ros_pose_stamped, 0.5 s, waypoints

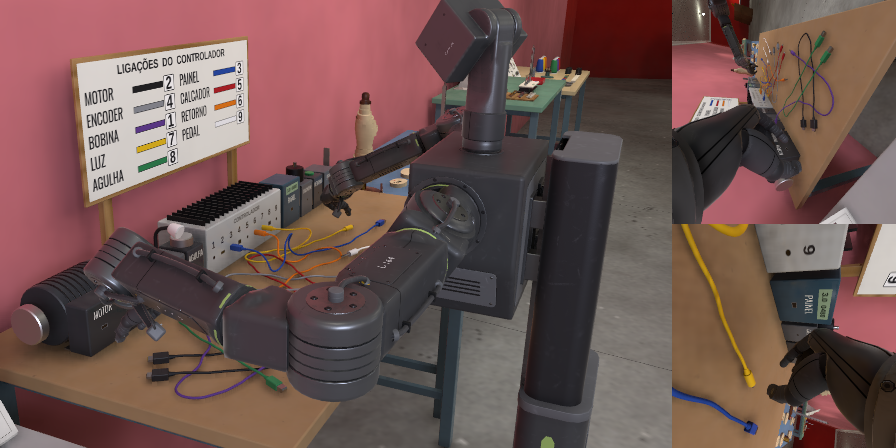R 516 -576 62, -18 -68 -71, 96 -27 1, 17, tips 13 19 104, 13 60 105, 6 36 62, -8 34 55, -18 32 50. L 452 367 172, 57 -5 -82, 9 100 0, 18, tips 13 -18 105, 13 -60 105, 5 -37 62, -8 -34 55, -18 -32 50. Base. Camera -155 1098 652, 36 -87 -33, -92 -39 2
right_pose: {position: {x: 0.5162, y: -0.5757, z: 0.0615}, orientation: {x: 0.737, y: 0.559, z: -0.300, w: 0.235}}
right_gripper: {position: 0.0169}
right_thumb: {thumb_x: 0.0128, thumb_y: 0.0186, thumb_z: 0.1040}
right_index: {index_x: 0.0125, index_y: 0.0598, index_z: 0.1053}
right_middle: {middle_x: 0.0055, middle_y: 0.0365, middle_z: 0.0619}
right_ring: {ring_x: -0.0081, ring_y: 0.0341, ring_z: 0.0550}
right_little: {little_x: -0.0178, little_y: 0.0324, little_z: 0.0496}
left_pose: {position: {x: 0.4521, y: 0.3675, z: 0.1718}, orientation: {x: 0.043, y: 0.953, z: -0.013, w: 0.299}}
left_gripper: {position: 0.0177}
left_thumb: {thumb_x: 0.0129, thumb_y: -0.0180, thumb_z: 0.1048}
left_index: {index_x: 0.0129, index_y: -0.0600, index_z: 0.1053}
left_middle: {middle_x: 0.0054, middle_y: -0.0367, middle_z: 0.0623}
left_ring: {ring_x: -0.0082, ring_y: -0.0336, ring_z: 0.0551}
left_little: {little_x: -0.0177, little_y: -0.0323, little_z: 0.0495}
base: {forward: 0.0000, left: 0.0000, turn_left: 0.000}

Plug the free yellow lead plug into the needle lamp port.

right_pose: {position: {x: 0.5066, y: -0.5965, z: 0.0100}, orientation: {x: 0.745, y: 0.548, z: -0.304, w: 0.230}}
right_gripper: {position: 0.0170}
right_thumb: {thumb_x: 0.0124, thumb_y: 0.0180, thumb_z: 0.1041}
right_index: {index_x: 0.0125, index_y: 0.0601, index_z: 0.1053}
right_middle: {middle_x: 0.0047, middle_y: 0.0366, middle_z: 0.0617}
right_little: {little_x: -0.0176, little_y: 0.0325, little_z: 0.0493}
left_pose: {position: {x: 0.4520, y: 0.3676, z: 0.1715}, orientation: {x: 0.043, y: 0.953, z: -0.013, w: 0.299}}
left_index: {index_x: 0.0132, index_y: -0.0598, index_z: 0.1057}
left_middle: {middle_x: 0.0051, middle_y: -0.0361, middle_z: 0.0625}
left_ring: {ring_x: -0.0083, ring_y: -0.0336, ring_z: 0.0552}
left_little: {little_x: -0.0171, little_y: -0.0325, little_z: 0.0490}
